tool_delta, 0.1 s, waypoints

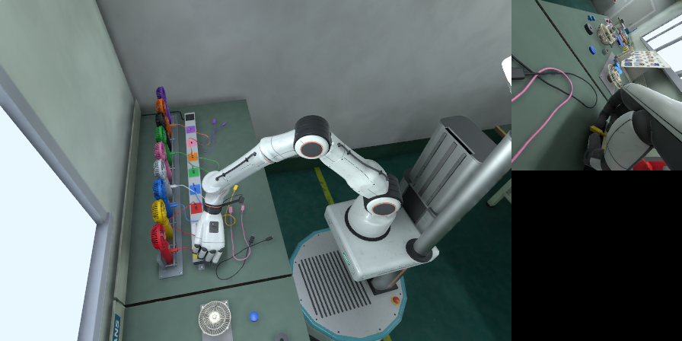R -195 1129 513, -35 93 -11, 19 -5 -98, 5, tips 26 48 154, 25 86 157, 9 62 106, -14 57 94, -31 55 85. Base. Camera 1137, -1 77 64, 100 1 0

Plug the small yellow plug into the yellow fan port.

R499500500500499499501t498500500i500500500m500500500r500500500l501500499 B500501500
